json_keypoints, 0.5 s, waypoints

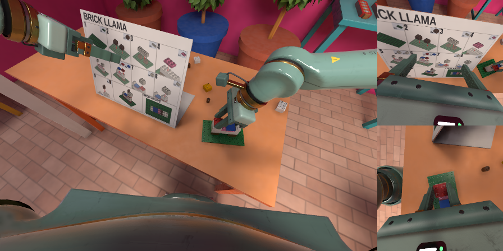R 426 -74 92, 1 38 -92, 100 -1 0, 31. L 519 273 251, 61 -35 -71, -50 -86 0, 110. Base. Camera 205 6 452, 47 4 -88, 9 -100 0
{"right": {"points": [425.0, -119.7, 202.7, 400.2, -73.6, 91.8, 451.1, -74.1, 91.9]}, "left": {"points": [446.4, 315.6, 336.6, 486.5, 217.2, 251.0, 552.1, 329.4, 251.4]}, "base": [0.0, 0.0, 0.000]}

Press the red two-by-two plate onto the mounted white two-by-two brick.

{"right": {"points": [427.1, -120.4, 197.7, 407.2, -74.2, 86.8, 448.1, -74.6, 86.9]}, "left": {"points": [446.4, 315.4, 336.6, 486.5, 217.0, 251.0, 552.1, 329.2, 251.4]}, "base": [0.0, -0.1, 0.000]}
